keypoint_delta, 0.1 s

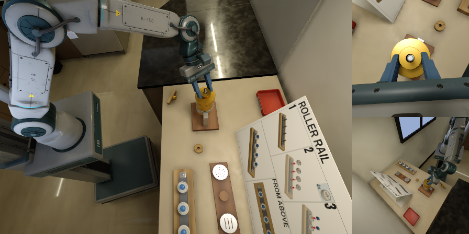R 38 508 363, 24 88 -41, -85 -1 -53, 39. Camera 706, -12 88 46, 99 14 0

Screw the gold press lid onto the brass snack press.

R482502482494501517571502547
